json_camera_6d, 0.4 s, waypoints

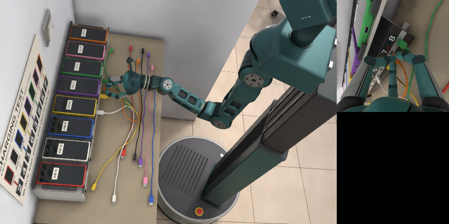R -252 -103 1342, -92 15 36, 39 47 80, 4, tips 0 -1 146, 13 7 152, -14 8 152. Base. Camera 1228, 17 -47 -87
{"arm": {"position": [-0.252, -0.103, 1.342], "rotation": [0.048, -0.872, 0.487, 0.386, 0.466, 0.796], "gripper": 0.004, "thumb": [0.000, -0.001, 0.146], "index": [0.013, 0.007, 0.152], "middle": [-0.014, 0.008, 0.152]}, "base": [0.000, 0.000, 0.000]}

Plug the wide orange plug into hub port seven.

{"arm": {"position": [-0.257, -0.104, 1.341], "rotation": [0.049, -0.872, 0.487, 0.385, 0.467, 0.796], "gripper": 0.000, "thumb": [0.000, -0.001, 0.145], "index": [-0.005, -0.003, 0.142], "middle": [0.004, -0.002, 0.142]}, "base": [0.000, 0.000, 0.001]}
